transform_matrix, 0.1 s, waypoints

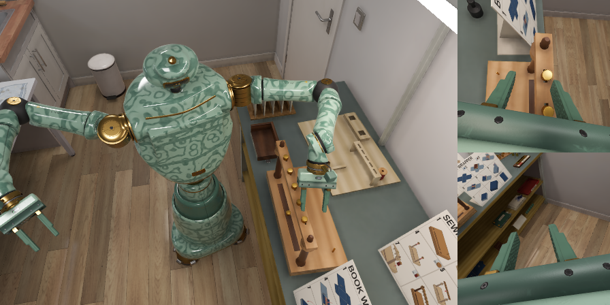R 364 -495 392, 77 36 -53, 42 -91 0, 46. L 555 261 302, 52 -29 -80, -48 -88 1, 55. Base. Camera 881 -133 1173, -58 22 -79, 40 91 -4
right matrix: 0.483 0.421 0.767 0.364 0.221 -0.907 0.359 -0.495 0.847 -0.004 -0.532 0.392; gripper: 0.046
left matrix: 0.706 -0.476 0.524 0.555 -0.377 -0.879 -0.291 0.261 0.600 0.008 -0.800 0.302; gripper: 0.055
base: 0.000 0.000 0.000

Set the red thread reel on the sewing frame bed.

right matrix: 0.485 0.425 0.765 0.364 0.226 -0.905 0.360 -0.495 0.845 -0.002 -0.535 0.393
left matrix: 0.796 -0.266 0.544 0.541 -0.217 -0.964 -0.154 0.320 0.565 0.004 -0.825 0.281
